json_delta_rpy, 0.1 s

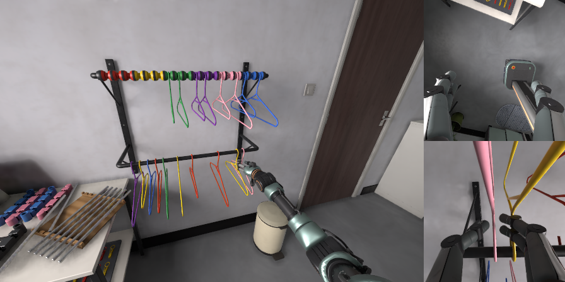R 714 -598 169, 94 -29 -17, 29 96 0, 17, tips 0 -17 146, 12 17 147, -12 16 147. L 349 400 353, 0 0 -100, 0 -100 0, 126, tips 0 75 145, 12 -74 147, -12 -74 147. Base. Head -30 23. Camera 133 -46 642, 80 -46 -39, -50 -87 0

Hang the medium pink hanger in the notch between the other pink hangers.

{"right": {"position": {"x": 7.7, "y": -2.8, "z": -1.3}, "grip": 0.08, "thumb": {"thumb_x": 0.0, "thumb_y": 5.1, "thumb_z": 0.0}, "index": {"index_x": 0.0, "index_y": -5.4, "index_z": 0.0}, "middle": {"middle_x": 0.0, "middle_y": -4.2, "middle_z": 0.0}}}
